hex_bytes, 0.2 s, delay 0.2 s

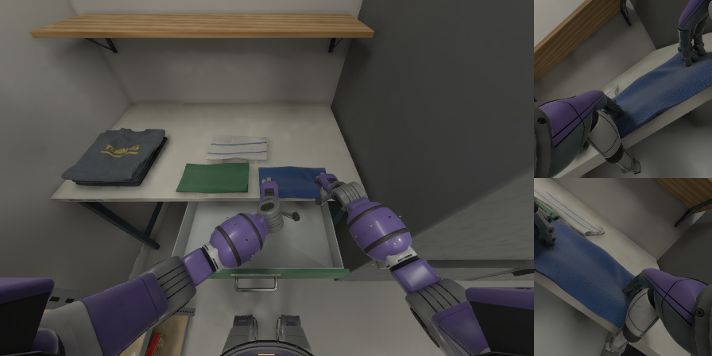R 218 612 413, -1 99 16, -3 -16 99, 86, tips 15 -4 124, 21 97 126, 4 97 126, -13 97 122. L 19 622 398, -1 94 34, 3 34 -94, 86, tips 15 3 125, 21 -98 126, 4 -98 125, -13 -98 122. Base. Head 0 52. Camera 1428, 0 78 62, 100 0 0

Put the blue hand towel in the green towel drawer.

80C7A28256E37FC8151EF80080080080D8027FD7FF7FA7F08008008007EA84380E8C080D81320C800800800800800800800800800800800800800800800800800
